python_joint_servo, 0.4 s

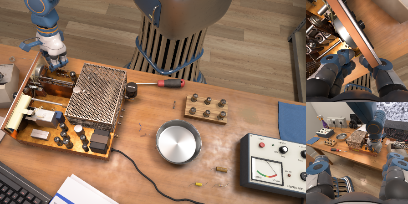R joints 26 28 3 129 70 51 -58, 406 -115 313, 29 87 -39, 91 -38 -16, 115, tips 0 -72 116, 15 70 117, -15 70 117. L joints -16 72 -10 75 138 -33 -30, 597 65 101, 23 15 -96, 23 -97 -10, 7, tips 0 16 116, 15 -14 117, -15 -14 117. Torso joints 251. Camera 638 626 787, -31 -33 -89, -82 57 7
right.servo_j([0.457, 0.483, 0.058, 2.257, 1.219, 0.891, -1.020])
right.gripper.move(0.115)
right.move_thumb(0.000, -0.072, 0.116)
right.move_index(0.015, 0.070, 0.117)
right.move_middle(-0.015, 0.070, 0.117)
left.servo_j([-0.283, 1.256, -0.175, 1.315, 2.409, -0.579, -0.528])
left.gripper.move(0.007)
left.move_thumb(0.000, 0.016, 0.116)
left.move_index(0.015, -0.014, 0.117)
left.move_middle(-0.015, -0.014, 0.117)
torso.move(0.251)

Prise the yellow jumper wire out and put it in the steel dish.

left.servo_j([-0.279, 1.280, -0.178, 1.304, 2.400, -0.565, -0.518])
left.gripper.move(0.008)
